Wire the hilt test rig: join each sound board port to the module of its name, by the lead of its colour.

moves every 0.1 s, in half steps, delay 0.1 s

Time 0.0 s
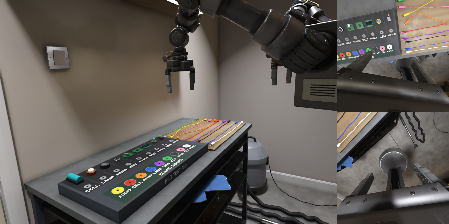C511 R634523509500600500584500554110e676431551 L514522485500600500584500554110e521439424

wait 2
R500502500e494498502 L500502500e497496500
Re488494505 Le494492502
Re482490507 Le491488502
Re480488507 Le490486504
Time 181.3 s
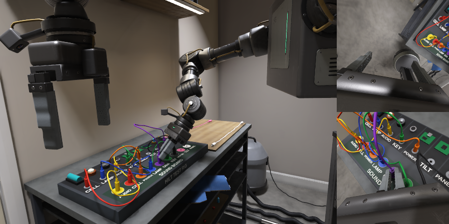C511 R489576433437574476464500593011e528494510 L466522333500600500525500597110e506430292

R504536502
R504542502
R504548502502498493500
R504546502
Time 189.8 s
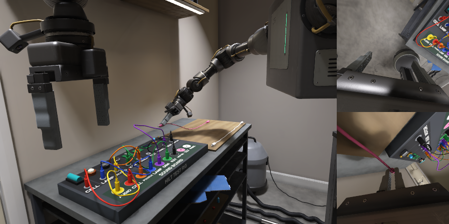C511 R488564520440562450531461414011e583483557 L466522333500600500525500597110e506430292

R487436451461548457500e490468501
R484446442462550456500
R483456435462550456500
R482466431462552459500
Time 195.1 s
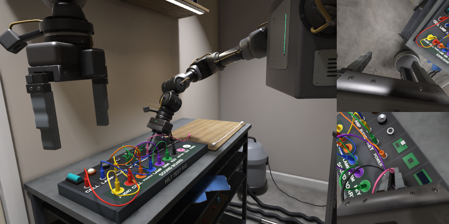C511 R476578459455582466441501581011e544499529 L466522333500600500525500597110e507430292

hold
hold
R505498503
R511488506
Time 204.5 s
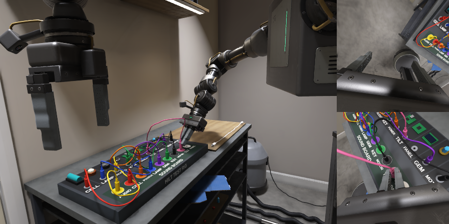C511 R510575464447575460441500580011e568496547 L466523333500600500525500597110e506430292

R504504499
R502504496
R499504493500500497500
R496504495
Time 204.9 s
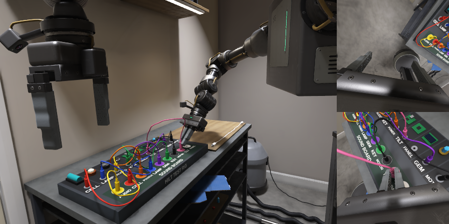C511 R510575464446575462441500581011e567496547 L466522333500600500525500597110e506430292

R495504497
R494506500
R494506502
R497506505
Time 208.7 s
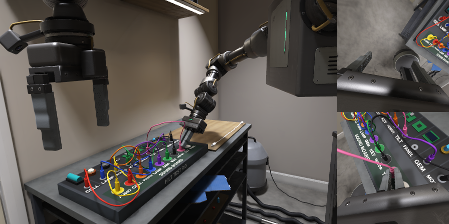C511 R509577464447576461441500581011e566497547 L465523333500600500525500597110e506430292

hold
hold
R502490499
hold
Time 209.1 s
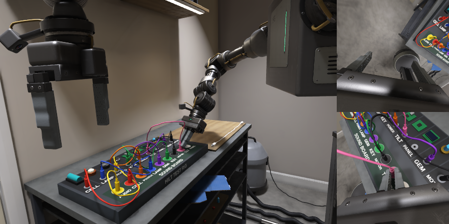C511 R509577464447576462441500581011e566497546 L466522333500600500525500597110e506429292

R502490499498500501511
hold
hold
R504502502
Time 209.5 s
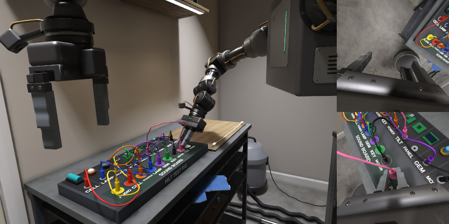C511 R509576464447575461441500581022e566496547 L466522333500600500525500597110e506429292

R503500503
R507496505
R512488508
R518480511
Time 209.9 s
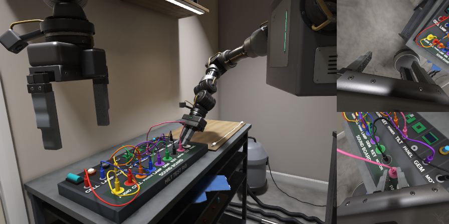C511 R510575464447575461441500581022e568496548 L466523333500600500525500597110e506430292

R519474516505492503500
R521472519512480511500
R521472521520466520500
R522472523525454526500
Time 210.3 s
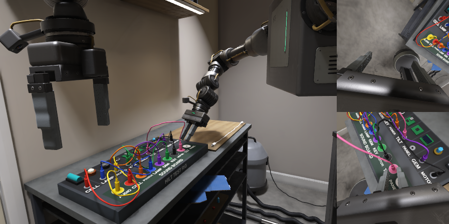C511 R514570468447575461434493575022e574492551 L466522333500600500525500597110e506430292

R524472524532444531500
R524474524533442532500
R524474524533444535500e548476519
R524476524533444535500
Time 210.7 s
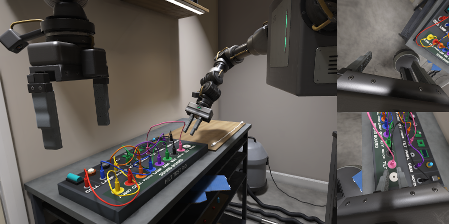C511 R519564472447573456417465542022e584487556 L466522333500600500525500597110e506430292

R525478523533444535500
R528482523533444535500
R531484523533444538500
R531488523533444538500
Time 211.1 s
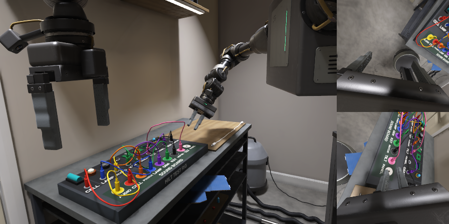C511 R524560477447570452420439499022e594484559 L466522333500600500525500597110e506429292

R531492523533446538500
R530496522531446539500
R531500521531446539500
R531504521533446541500
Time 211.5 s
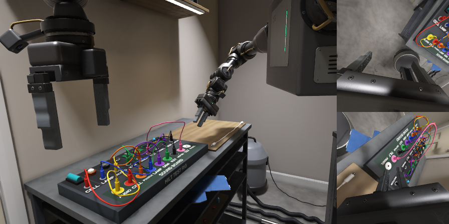C511 R530559482448567447447426458022e605482560 L466522333500600500525500597110e506429292

R531506521531448542540
R531510521531448542540
R533514519531448542540
R533514517532450543535
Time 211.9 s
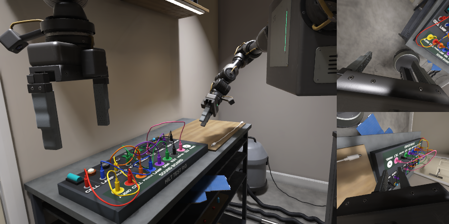C511 R537560486449565443489430430042e613481560 L466522333500600500525500597110e506429292

R533518517531450545500
R532520515531450545500
R530524516531450545500
R527526513529450546500
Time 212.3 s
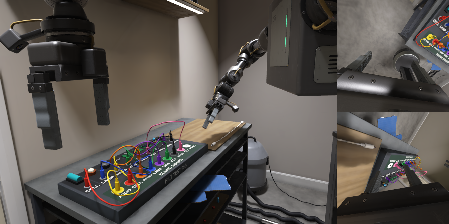C511 R543564489450562439534450421066e618481560 L466522333500600500525500597110e506429292

R525530510531450548500
R521530506528452547500e490506501
R514528504527456543500
R508522501523464538500
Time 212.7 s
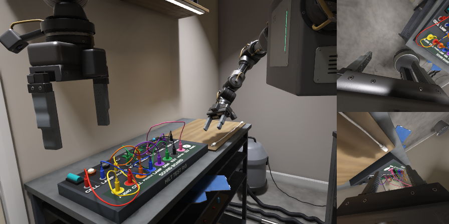C511 R548570491452558435571482432070e617482560 L466522333500600500525500597110e506430292

R504516499515476527500
hold
R500500500503496503500
hold
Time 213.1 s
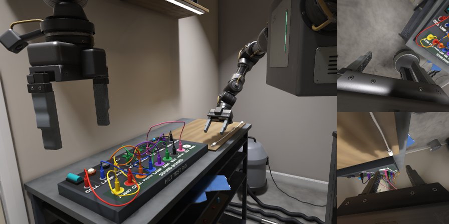C511 R549573491453557433582500442070e616483560 L466522333500600500525500597110e506430292

hold
R500544497500498500460
R503582495500496500460
R505578496499496498460e461550492
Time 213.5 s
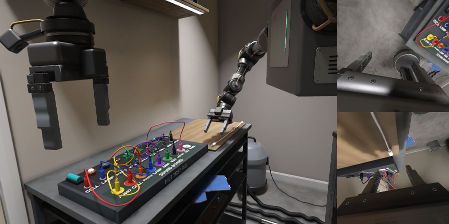C511 R549578491454557433582500443058e611488559 L466522333500600500525500597110e506430292

R503540500
R501516502
R502508499
R500504500
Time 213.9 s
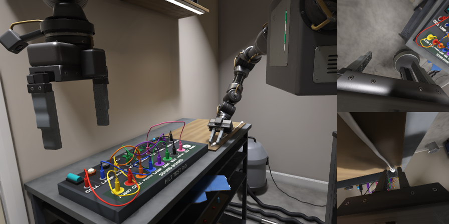C511 R549586490455557432583500444025e609492558 L466522333500600500525500597110e506429292

hold
hold
R500500500500500500475
hold
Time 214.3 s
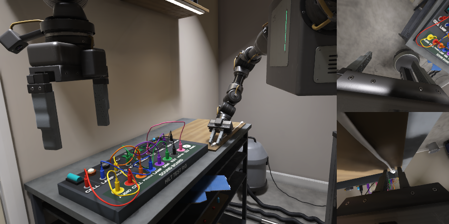C511 R549586491455557432583499444025e609492558 L466523333500600500525500597110e506429292

hold
hold
hold
hold
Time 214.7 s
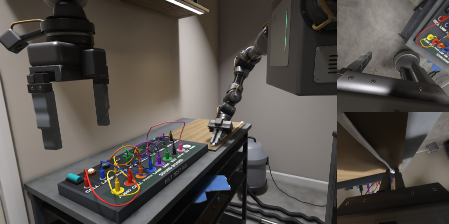C511 R549586490455557432583499444011e609492558 L466522333500600500525500597110e506429292

R500486500
R500472500499502498500
R498454501495512491500
R496442501489524478500
R491428502481536466500
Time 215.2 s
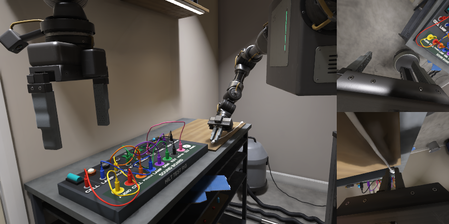C511 R549580491453558433580495440011e614487559 L466522333500600500525500597110e506429292

R489422502477544459500
R483422504475550456500
R477424504475552456500
R470426505472552455500
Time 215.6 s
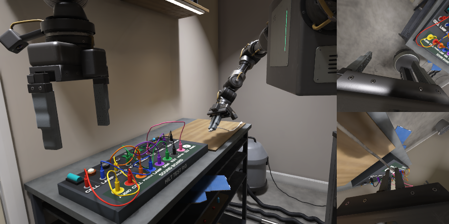C511 R546565491450562439552465422011e622480560 L466522333500600500525500597110e506429292

R464430505472552458500
R450442504470554460500
R437454504470556460500
R426474503470556460500
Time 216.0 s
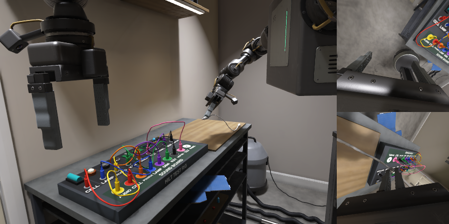C511 R538552492447565446508440420011e621477560 L466522333500600500525500597110e506429292

R422490501472554461500
R422498496470556462500e416508501
R423498490470556465500e414504498
R425496483470558465500e411502495
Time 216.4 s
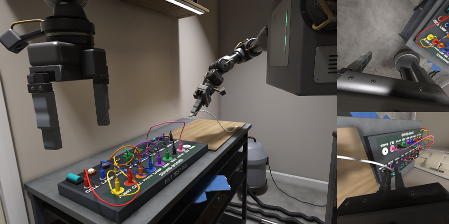C511 R523550492446569452463429440011e605479560 L466523333500600500525500597110e506430292

R428496478470558465500e410504491
R430494474468558467500e409498486
R431494470468558467500e406498481
R435492464468560469500e407498475
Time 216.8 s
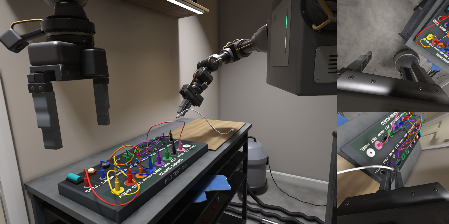C511 R508549488444572459430433476011e587479558 L466523333500600500525500597110e506429292

R436490460468560469500e404494469
R439498457469560471500
R439506457468560472500
R443526459468562472500
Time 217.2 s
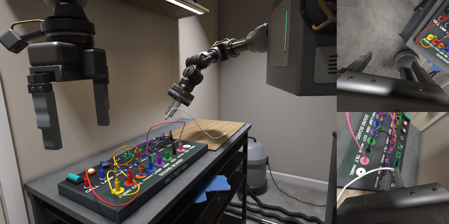C511 R495548480444576466417449522011e568478551 L466522333500600500525500597110e506429292

R452542463469562474500
R465560469468562475500
R476568476468562478500e455544460
R487570485468562478500
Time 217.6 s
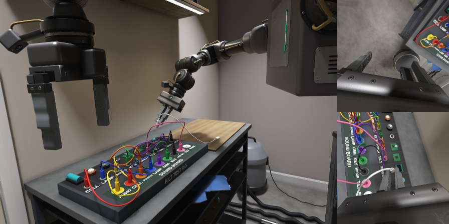C511 R486557473445579473429473565011e555486542 L466523333500600500525500597110e506430292

R494564490469560479500
R499554493473554481500
R502538496480542486500
R502522499489524494500
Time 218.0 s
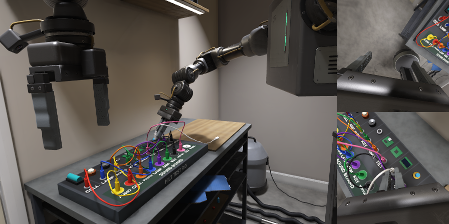C511 R484569470446582478458496590011e552494538 L466522333500600500525500597110e506430292

R502512499
R500504500
hold
hold
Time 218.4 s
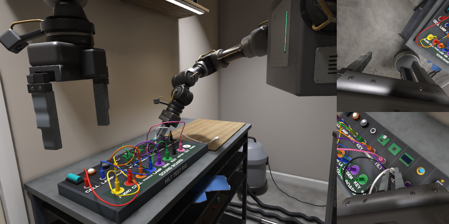C511 R485572470446582479464500593011e552495538 L466522333500600500525500597110e506430292

hold
R503510500
R501520502
R501522502
R500514500
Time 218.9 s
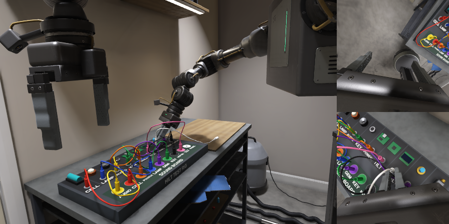C511 R485574471446582479464500593011e553497537 L466522333500600500525500597110e506430292

R502512499
R502514499
R503520500
R501524502500500497500e496504495
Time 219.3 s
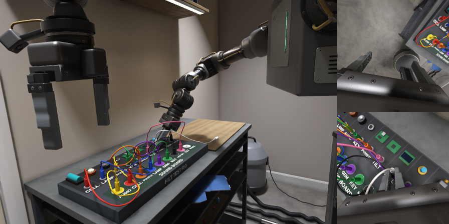C511 R485576470445581479464499593011e553499537 L466522333500600500525500597110e506429292

R501530502
R501536502
R504544502
R504548502
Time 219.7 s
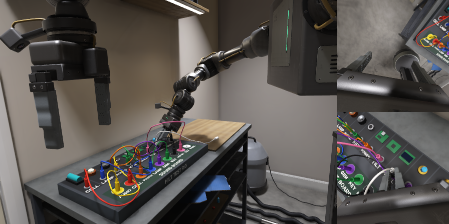C511 R485577471444580479464499593011e554499537 L467522333500600500525500597110e506429292

R504548502
hold
hold
hold
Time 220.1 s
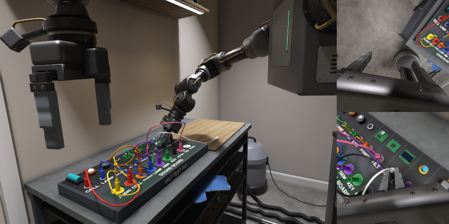C511 R485578471443580479464499593011e554500537 L467522333500600500525500597110e506430292

hold
R501520502
R500504500
R500496500
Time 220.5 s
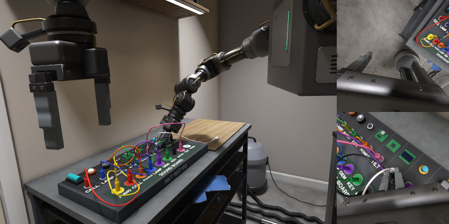C511 R485578471445581479464500593011e553499537 L466523333500600500525500597110e506430292

R500490500
hold
L503498500
hold
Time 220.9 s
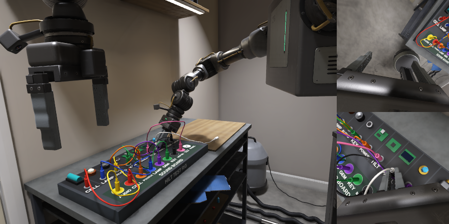C511 R485578471447582479464500593011e552498537 L466522333500600500525500597110e506429292

hold
hold
R500490500498500501511
hold
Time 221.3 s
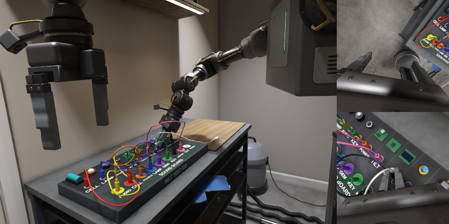C511 R484577470447582479464500593014e552498537 L466523333500600500525500597110e506429292

hold
R503500500 L502500499
R504496502
R512484505
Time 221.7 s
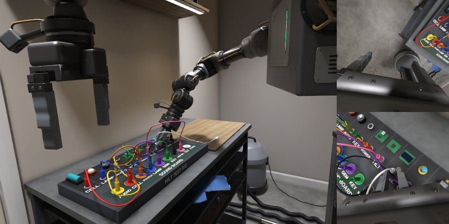C511 R485576471447582479464501593022e553497537 L466522333500600500525500597110e506429292

R525470510
R537456515
R548450522
R558448527e539460535
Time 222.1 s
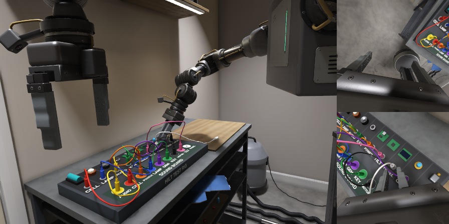C511 R491568473447582479464500593022e557493542 L466522333500600500525500597110e506429292

R567450532503498495500e534446534
R573456535507496483500e521440524
R575466538514492470500e499434511
R576474542519488457500e480428496
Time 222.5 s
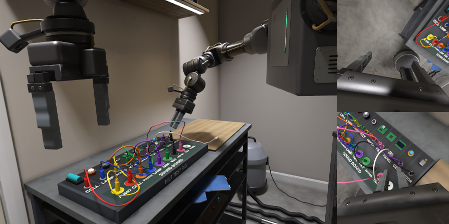C511 R506559480455587481461500592022e562482548 L466522333500600500525500597110e506430292

R579482545523486451500
R579488548525486449500
R580496547525486449540e462448475 Le502500499
R579502548528486450540e453442467
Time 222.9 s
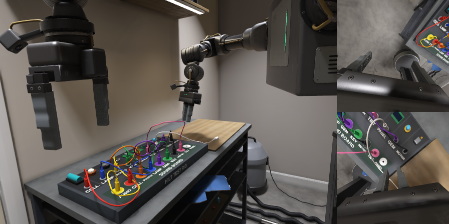C511 R521556489487599493452500588022e557470545 L466522333500600500525500597110e506429292

R579508548529486451540e444440453
R576510548530484453540e439446445
R575514546530484453531e434458436
R575518546532486451500e430476431
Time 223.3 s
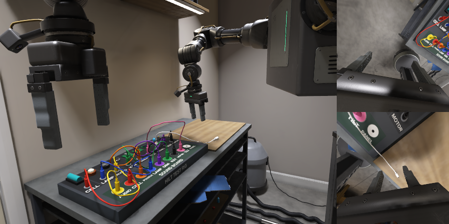C511 R537558499519597513443500582068e546459536 L466522333500600500525500597110e506429292

R573524545533486456500e428498422
R571530545534486457500e425520414
R562536539534486457500e426548405
R550544531537486457500e422568395
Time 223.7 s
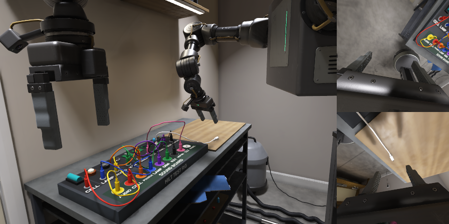C511 R551564507544582537436500577070e532462520 L466522333500600500525500597110e506429292

R533546519534486463500e432578387
R516540510528488471500
R505528503520492480500
R503514500
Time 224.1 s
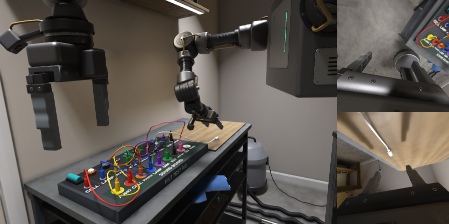C511 R555572510556561555430500571070e521477501 L466523333500600500525500597110e506430292

hold
hold
hold
R505544506500494500460e506546500
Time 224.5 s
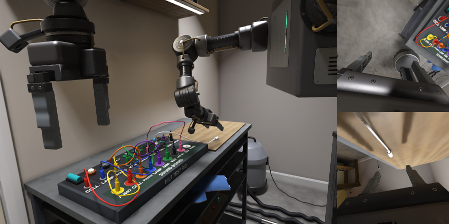C511 R555572510557560556430500571070e521478500 L466522333500600500525500597110e506430292

R509582511500488500460e511584498
R511578509499490498460
R504542505500496500466
R500516500
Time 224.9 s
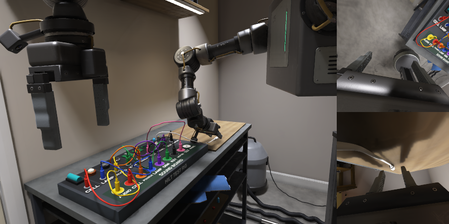C511 R557585512554560559426501567031e523491499 L466522333500600500525500597110e506429292

R502508499
hold
hold
hold
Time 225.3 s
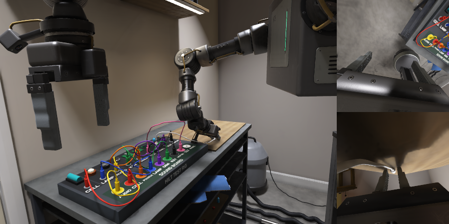C511 R557586512554560559426500567025e523492499 L466522333500600500525500597110e506429292

R500500500500500500475
hold
hold
hold
